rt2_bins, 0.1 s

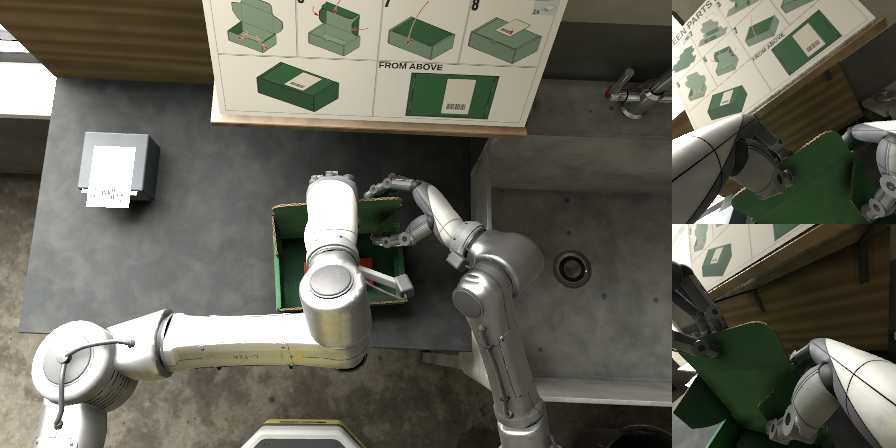R 706 -156 152, -6 82 -57, 100 8 0, 57, tips 12 12 134, 24 84 135, 6 85 135, -11 85 131. L 703 -93 251, 26 2 -97, -96 -7 -26, 0, tips 17 -42 133, 28 -54 135, 6 -56 134, -11 -56 130. Base. Camera 500 -84 1079, 20 0 -98, 1 -100 1

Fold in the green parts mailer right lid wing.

0 128 128 128 128 128 128 117 128 128 128 128 128 128 128 128 128 128 128 128 128 128 128 128 128 128 255 128 128 128 128 128 128 128 128 128 128 128 128 128 128 128
